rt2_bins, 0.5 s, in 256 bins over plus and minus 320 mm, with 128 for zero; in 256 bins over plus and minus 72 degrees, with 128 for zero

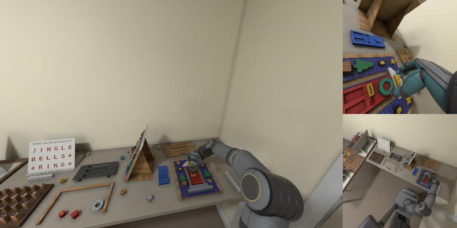R 538 -83 82, 0 0 -100, 87 50 0, 36, tips 13 15 105, 20 64 105, 5 64 105. Base. Camera 29 141 643, 91 -15 -39, -17 -99 0

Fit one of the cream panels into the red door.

0 128 128 128 128 128 128 135 128 128 128 128 128 128 128 128 128 162 149 128
